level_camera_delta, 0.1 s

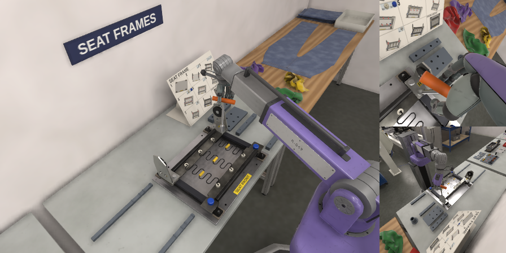R 121 739 976, -12 96 -25, 41 27 87, 35, tips 15 22 122, 21 73 123, 4 72 123, -12 73 119, -27 75 107. Base. Camera 999, -3 68 74, 100 4 0

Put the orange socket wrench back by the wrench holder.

R500500500500500500499t500502500i500500500m500498499r500499500l500497500 B500500500
